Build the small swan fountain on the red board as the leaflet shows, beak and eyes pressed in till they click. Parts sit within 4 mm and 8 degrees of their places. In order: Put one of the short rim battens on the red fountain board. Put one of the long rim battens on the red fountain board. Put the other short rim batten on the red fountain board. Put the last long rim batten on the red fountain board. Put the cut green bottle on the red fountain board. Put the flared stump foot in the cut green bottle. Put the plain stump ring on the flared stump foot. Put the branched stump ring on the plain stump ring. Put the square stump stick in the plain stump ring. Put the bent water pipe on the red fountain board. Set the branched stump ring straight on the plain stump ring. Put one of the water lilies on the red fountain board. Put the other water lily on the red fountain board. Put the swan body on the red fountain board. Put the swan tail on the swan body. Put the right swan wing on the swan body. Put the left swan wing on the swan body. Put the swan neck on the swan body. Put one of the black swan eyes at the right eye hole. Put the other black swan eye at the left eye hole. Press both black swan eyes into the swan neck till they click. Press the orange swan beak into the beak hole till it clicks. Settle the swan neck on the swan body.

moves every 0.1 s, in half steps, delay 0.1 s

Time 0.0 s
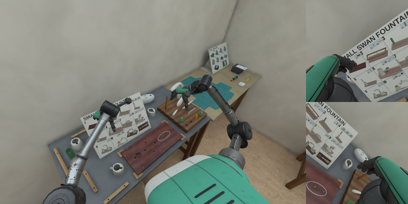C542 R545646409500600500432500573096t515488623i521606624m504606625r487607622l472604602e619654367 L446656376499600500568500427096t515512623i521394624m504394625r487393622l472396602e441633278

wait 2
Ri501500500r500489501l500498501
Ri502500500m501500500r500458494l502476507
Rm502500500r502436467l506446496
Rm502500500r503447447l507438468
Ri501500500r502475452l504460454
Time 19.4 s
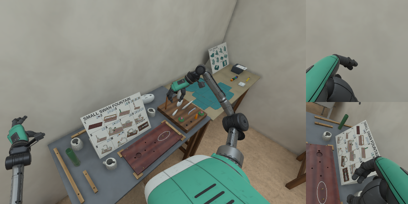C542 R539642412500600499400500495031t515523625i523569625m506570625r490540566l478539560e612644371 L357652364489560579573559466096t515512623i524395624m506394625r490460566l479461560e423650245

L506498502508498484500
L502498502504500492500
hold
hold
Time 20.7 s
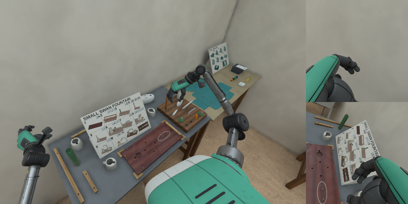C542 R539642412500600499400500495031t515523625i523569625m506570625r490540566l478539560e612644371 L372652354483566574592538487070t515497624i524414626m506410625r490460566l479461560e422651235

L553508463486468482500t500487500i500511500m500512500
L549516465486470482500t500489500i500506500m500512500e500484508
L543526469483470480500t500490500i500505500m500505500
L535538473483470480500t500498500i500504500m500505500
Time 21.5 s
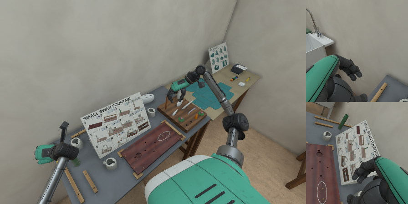C542 R539642412500600499400500495031t515523625i523569625m506570625r490540566l478539560e612644371 L388666340474583548595514527035t515479624i524429626m506428625r490460566l479461560e422649239

L506586486484468482500i500499500r500500501l500500501e505514538
L502594490486468482500l500500501e507522542
L498602492486470482500
L494602492486470482500t500501500
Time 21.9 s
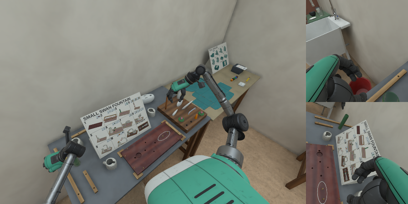C542 R539642412500600499400500495031t515523625i523569625m506570625r490540566l478539560e611644372 L389686337476591533587506548032t515477624i524429625m506429625r490460566l478461560e423653247

L494604492486470482500
L494602492488470484500
L496598492490474486500e521530541
L498584494492484490500
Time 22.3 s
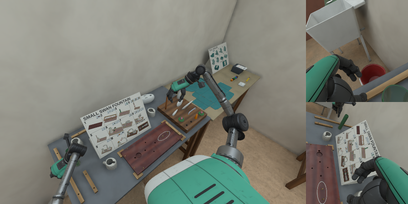C542 R539642412500600500400500495031t515523625i523569625m506570625r490540566l478539560e611644372 L387709334482597519575501566033t515477624i524429625m506429625r490460566l478461560e427661257

L500564498496492496500
L500538498
hold
hold
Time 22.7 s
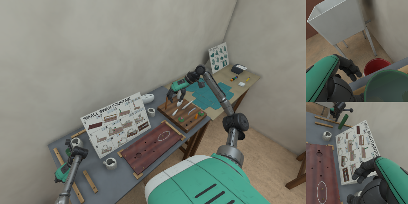C542 R539642412500600499400500495031t515523625i523569625m506570625r490540566l478539560e612644371 L387721334484598515571501571033t515477624i524429625m506429625r490460566l478461560e430666261

hold
hold
hold
L500498500
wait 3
L500514504502502500500
L500532508
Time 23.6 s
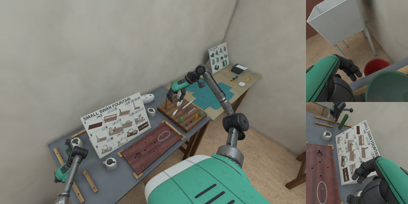C542 R539642412500600499400500495031t515523625i523569625m506570625r490540566l478539560e612644371 L387720334484598515571501570033t515477624i524429625m506429625r490460566l478461560e430666261

L502538506502502500500
L502534502
L500520498
hold
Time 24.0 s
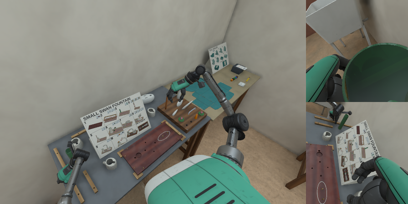C542 R539642412500600499400500495031t515523625i523569625m506570625r490540566l478539560e612644371 L387727335484597517572500569033t515477624i524429625m506429625r490460566l478461560e431669262

hold
hold
Lt500497500i500503500m500502500
Lt500495500i500505500m500504500
L500502500t500495500i500505500
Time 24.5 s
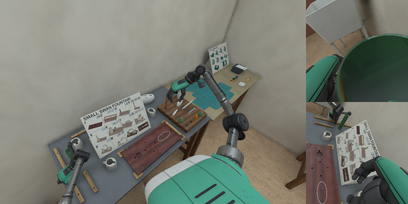C542 R539642412500600499400500495031t515523625i523569625m506570625r490540566l479539560e612644371 L387728335484597517572500569031t515476624i524430626m506430625r490460566l478461560e431670262

Lt500495500i500505500m500504500
Lt500496500i500505500m500504501
Lt500496500i500505500m500504501
Lt500496500i500506500m500504501
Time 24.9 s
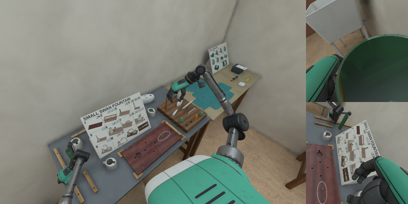C542 R539642412500600499400500495031t515523625i523569625m506570625r490540566l478539560e612644371 L387728335484597517572500569020t515470624i524436626m506434625r490460566l478461560e431670262

Lt500496500i500506500m500505500
Lt499500500i500501500m500506500
Lm500506500
Lt500497499i499504499m500501500
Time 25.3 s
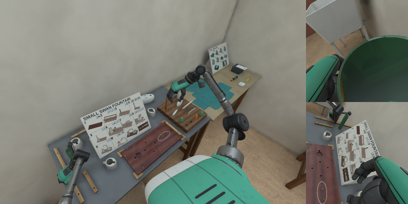C542 R539642412500600499400500495031t515523625i523569625m506570625r490540566l478539560e612644371 L387728335484597517572500569016t515470625i524439626m506439626r490460566l478461560e431670262

Lt501491498i499506499m500501499r500500499l501500499
Lt501486496i499508498m500503498r500500497l501500497
Lt501484495i499509497m500505497
Lr500500497
L500500500r500500497l501500498
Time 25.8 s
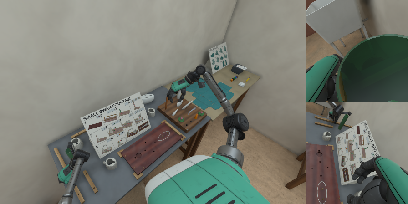C542 R539642412500600499400500495031t515523625i523569625m506570625r490540566l478539560e612644371 L387728335484597517572500569013t515468624i524440626m507439625r490460564l479460557e431670262

L500492500t501486496l501500498
L500468500r500500497l500500498
L500438500t501488497i498508498m499504499r500500497l500500498e488470496
L500412500t502490497i498507498l500500498
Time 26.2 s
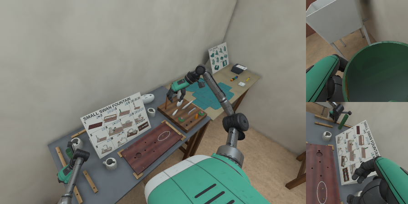C542 R539642412500600499400500495031t515523625i523569625m506570625r490540566l478539560e612644371 L387725335484597517572500569013t515468624i524440626m507439625r490460561l479460555e431669262

L500398500t502489497r500499497l500499498
L500390500l500499498
L500390500t502487496i499508497
L500390500t502486496i499509497m500505498r500499499l500499499e496446506
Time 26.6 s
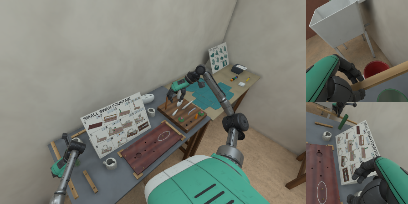C542 R539642412500600499400500495031t515523625i523569625m506570625r490540566l478539560e612644371 L387704335484597517572500569013t515468624i524440626m506439625r490460558l478460552e428660261

L500390500498500500500l500499499
L500388500t503486496r500499499
L500388500r500499499
L502388502e512430510
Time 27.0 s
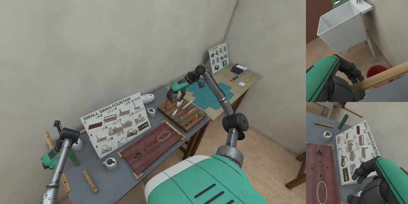C542 R539642412500600499400500495031t515523625i523569625m506570625r490540566l478539560e612644371 L387680335484597516572500569013t515468624i524441626m506439625r490459557l478458551e428649262

L508392504500504500500e514418508
Re504496498 L532402507500512500500r499499499e514422498
L558420514500520500500e512434490
L583446522500528502500t502487496e512444484
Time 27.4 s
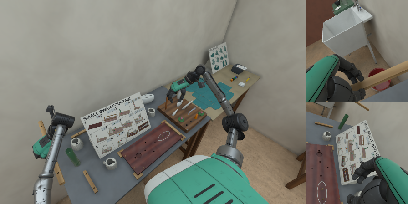C542 R539643412501600499400501495031t515523625i523569625m506570625r490540566l478539560e612644371 L390658336485597517575500566013t515468624i524440626m506439625r490458556l478458551e431633264

L599478525500534500500t502488497i498508497m500504499r500499500e508458482
L605492527500538498500t502489497m500503499e510458484
L605500527500538498500t502488496m500504498e510468490
L605502527500538498500t503486496i498509497
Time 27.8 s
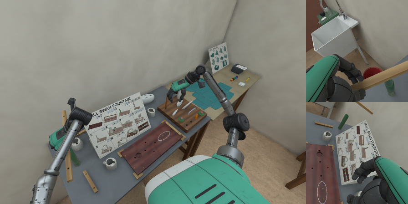C542 R539643412500600499400500495031t515523625i523569625m506570625r490540566l478539560e612643371 L411650341489597520589501546013t515469625i524441626m507439625r490457556l478458551e433623260

L607508527500538498500t503485496m499505498
L607514527500538498500
L605518527500538498500e508500518
L601524527500536498500e511500520
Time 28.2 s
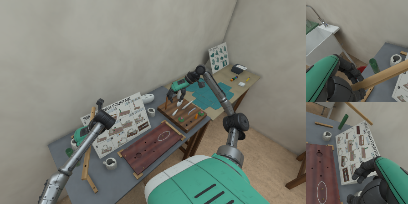C542 R539642412500600499400500495031t515523625i523569625m506570625r490540566l478539560e612643371 L434652347495597522598501519013t516468625i524440626m506440625r490457556l478458551e435621262

L601530527500536500500e513504526
L599538525500536500500t502488497i499509497m500503499e513512532
L597542525500534498500t502487496m500504499e515512534
L593550526500532498500t502486496i499510497e513516532
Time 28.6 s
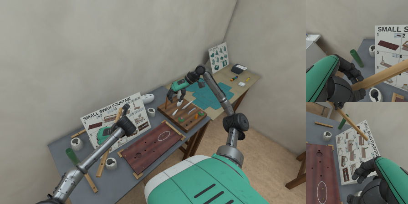C542 R539642412500600499400500495031t515523625i523569625m506570625r490540566l478539560e612644371 L456659353501598522600501492013t516468625i524440626m506440625r490457556l478458551e438622268

L591556524502532498500m500505498e515522536
L587562522502532498500e517522536
L583566522500530500500
L581568522500530500500
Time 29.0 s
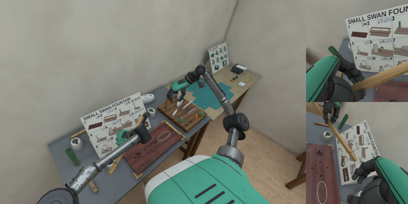C542 R539642412500600499400500495031t515523625i523569625m506570625r490540566l478539560e612643371 L477671358507598521595500468013t515468625i525441626m506439625r490457556l478458551e441626275

L581570522500530498500
L581570522502528498500
L581570522502528498500e533528539
L581568522502528500500e535526537
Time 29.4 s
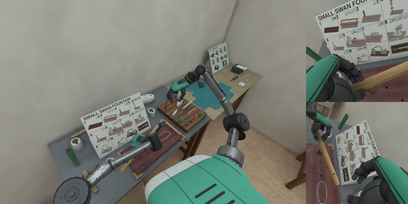C542 R539642412500600499400500495031t515523625i523569625m506570625r490540566l478539560e612643371 L495687363511598519585500448013t515468625i525441626m506439625r490457556l478458551e447633284

L581568520500528500500e533550537
L579570520500528498500e531580535
L571572520502526498500e529598527
L544568513502516500500e520598513
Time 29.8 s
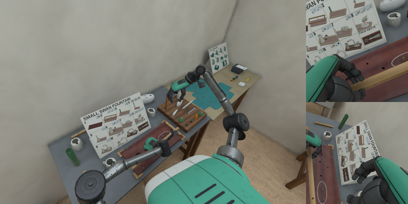C542 R539642412500600499400500495031t515523625i523569625m506570625r490540566l478539560e612643371 L513702368515598515572499431013t515468625i525441626m506439625r490457556l478458551e455644293

L518560506502506500500e510584500
L502538502t503488497m500504499e504550496
Lt503490497i498508497m500503499
L498500498
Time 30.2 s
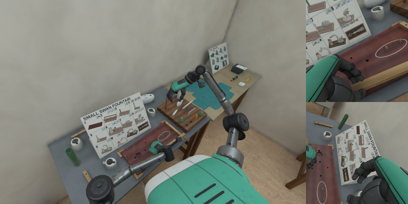C542 R539642412500600499400500495031t515523625i523569625m506570625r490540566l478539560e612643371 L519715370517598515567500425013t515468625i525441626m507439625r490457556l478458551e458660294

Lt503489497
Lm499502499l501501501
Li498507498
hold
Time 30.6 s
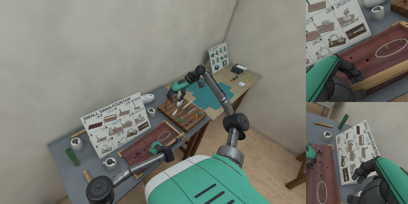C542 R539642412500600499400500495031t515523625i523569625m506570625r490540566l478539560e612643371 L519715369517597515567500426014t516469625i524441626m507440625r490457556l478459551e458661294

Lt502489497l501501501
hold
Ll501501501
hold
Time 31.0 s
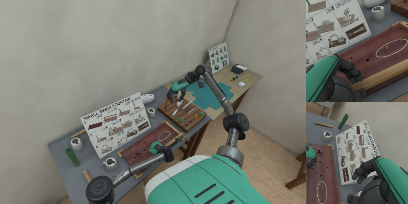C542 R539642412500600499400500495031t515523625i523569625m506570625r490540566l478539560e612643371 L519715369517597515567500426014t516468625i524440626m506439625r490457556l479460552e458661294

hold
hold
hold
L500506500502500498500
L498512500504500496500e492526490
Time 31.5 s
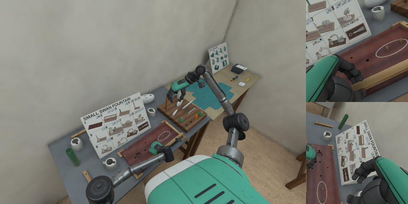C542 R539642412500600499400500495031t515523625i523569625m506570625r490540566l478539560e612643371 L519715370517597515567500426014t516468625i524440626m506439625r490457556l479460552e458661294

L496514498506502494500e490534486
L496514498506502494500e490532484
L498514498506500496500e494528486
L500514498504500496500e496526490
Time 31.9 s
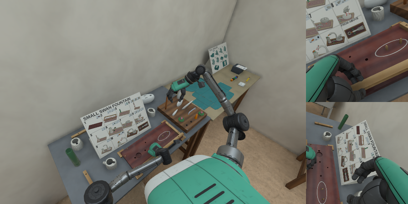C542 R539642412500600499400500495031t515523625i523569625m506570625r490540566l479539560e612643371 L518718370521596519566500425014t516468625i524440626m506439625r490457556l479460552e456666291

L500510500502500498500e500524492
L498510500e502522494
L498512500e504522494
L500514500e504524494
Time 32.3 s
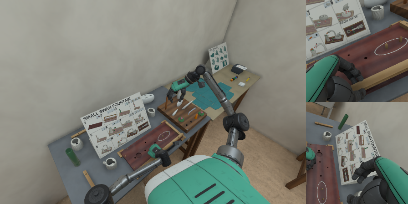C542 R539642412500600499400500495031t515523625i523569625m506570625r490540566l478539560e612643371 L518721370522596520566500425014t516468625i524440626m506439625r490457556l479460552e456672290

L500516500e504524492
L500516498e504522492
L500510500
Ll500501501
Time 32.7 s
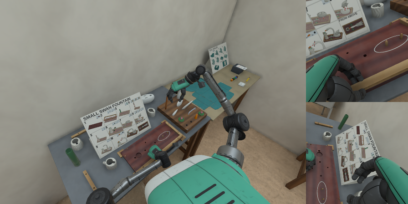C542 R539642412500600499400500495031t515523625i523569625m506570625r490540566l479539560e612643371 L518724370522595520566501425014t516469625i524440626m506440625r490457556l479460552e457677288

Lm500501500
hold
Lt502492498i499505498
Lt500497499i500502499e502510496
Lt500501500i500499500m500499500
Lt500501500i500499500m500498500
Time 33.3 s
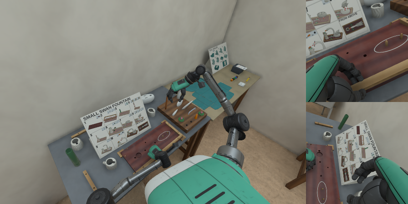C542 R539642412500600499400500495031t515523625i523569625m506570625r490540566l478539560e612643371 L518724370522595520566501425014t516469625i524440626m506440624r490457556l478461553e457678288

Lt500502500i500498500m500497500
Lt500502500i500497500m500496501
L500502498t500505500i500493500m500492502r500501501l500500501
Lt500507500i500489500m500486502r500500503l501500502
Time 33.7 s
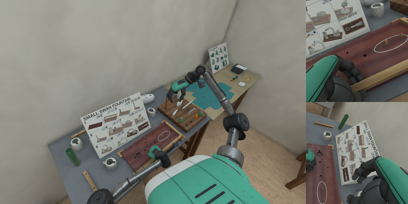C542 R539642412500600499400500495031t515523625i523569625m506570625r490540566l478539560e612643371 L518724370522595520566501425019t516472625i524437626m506439623r490457556l478461553e457678288

Lt500505500i500492500m500484502r500502506l500499504
Lm500484502r500501503
Lm500488502r500503504l500500503
Lt499500500m501490502r500501505
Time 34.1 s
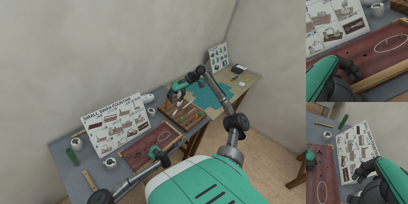C542 R539642412500600500400500495031t515523625i523569625m506570625r490540566l478539560e612643371 L518724370522595520566501425035t516478625i524428626m506427624r490459561l478461557e457678288

Ll501500502e502510498
Li500500499r500500502l501500502
Lm500496502r500500501e504516494
Lm500497502
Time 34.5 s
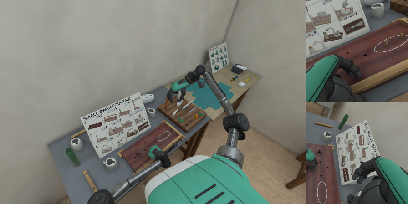C542 R539642412500600499400500495031t515523625i523569625m506570625r490540566l479539560e612643371 L518724370522595520566501425037t515478625i524429626m507423625r490460565l479461559e457679287

L498498500m500498502
L494478494m500499502
L490454490m499500501
L488438486m499506499
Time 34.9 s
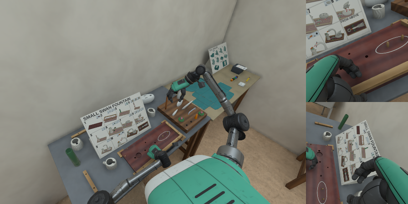C542 R539643412500600499400500495031t515523625i523569625m506570625r490540566l478539560e612643371 L517720369522595520567501425038t515478625i524429625m507421627r490460566l479461560e457680287

L482436484500502500500m500507498
L465444479500510502500m500506499e459472481
L449456473500518504500e443472464
L433478472500528506500e432480444
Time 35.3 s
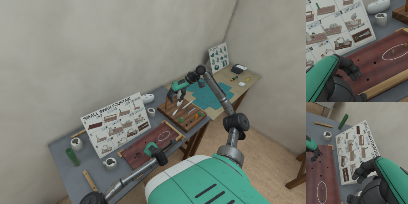C542 R539642412500600499400500495031t515523625i523569625m506570625r490540566l478539560e612643371 L511708365522596519563502422034t515478625i524428625m506428625r490460566l479461560e451675284

L423496470500534508500e430486428
L419506468500538508500e434488418
L419506468500538508500e442486414
L421506468500538508500e452484415
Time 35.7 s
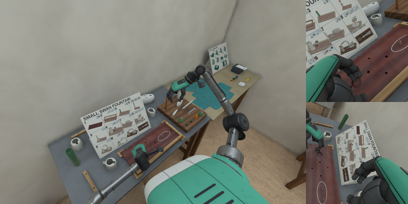C542 R539642412500600499400500495031t515523625i523569625m506570625r490540566l478539560e612643371 L495707358520597514540505409034t515478625i524428625m506429626r490460566l479461560e436672270

L421506470500538508500e460482419
L419508470500536508500e466480423
L419508468500536508500
L421506468498538508500
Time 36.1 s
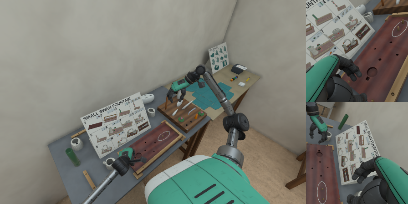C542 R539642412500600499400500495031t515523625i523569625m506570625r490540566l478539560e612643371 L477709351517598509513507401034t515478625i524428625m506429626r490460566l479461560e427668252

L421506470500538508500
L419506470500538508500
L419508468500538508500
L421508468500538508500
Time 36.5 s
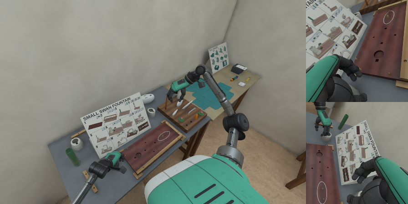C542 R539642412500600499400500495031t515523625i523569625m506570625r490540566l478539560e612643371 L459710344513599505484507401034t515478625i524428625m506429626r490460566l479461560e424664239

L421508468498538508500
L421506468498538508500
L421506468500538508500
L423508468500538508500
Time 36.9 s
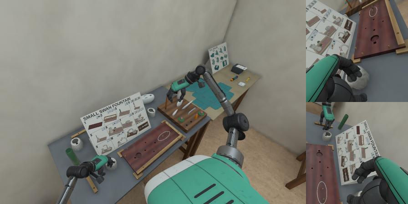C542 R539642412500600499400500495031t515523625i523569625m506570625r490540566l478539560e612643371 L442712337508600501457505410034t515478625i524428625m506429626r490460566l479461560e423664232

L423508468500538508500e500496502
L423508468500538510500
L427512470500534510500
L451534479500524506500
